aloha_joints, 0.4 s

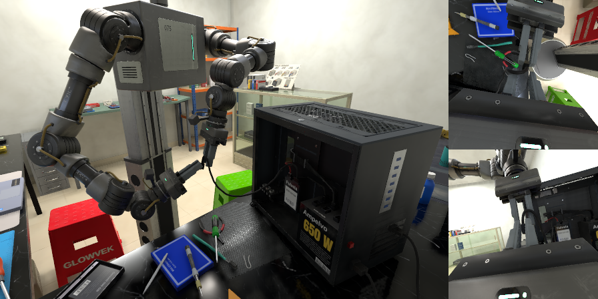R joints -20 29 -15 90 -32 62 4, 321 -203 1006, 52 73 45, 81 -58 0, 10. L joints 79 -18 -104 83 -64 -2 65, 342 -174 1013, -16 -21 -96, -81 58 0, 23. Torso joints 927. Base. Camera 730 -763 1321, -45 82 -36, 88 47 -2
[1.385, -0.315, -1.817, 1.454, -1.119, -0.039, 1.127, 0.21, -0.356, 0.509, -0.256, 1.567, -0.550, 1.080, 0.072, 0.09, 0.927, 0.000, 0.000, 0.000]

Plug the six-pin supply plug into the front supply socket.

[1.378, -0.327, -1.820, 1.441, -1.116, -0.041, 1.126, 0.21, -0.355, 0.510, -0.256, 1.567, -0.550, 1.079, 0.072, 0.00, 0.927, 0.000, 0.000, 0.000]
